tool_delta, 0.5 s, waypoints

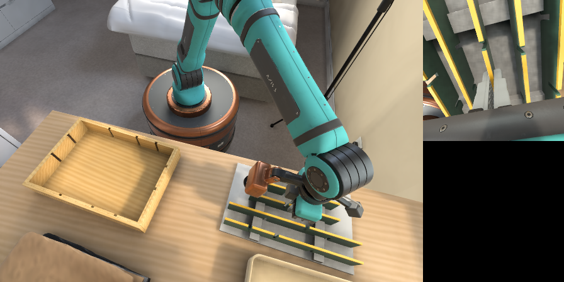R 232 569 168, 0 100 0, -30 0 -95, 4. Camera 616, 3 84 55, 100 -3 0

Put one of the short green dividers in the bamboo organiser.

R488501437500500495496
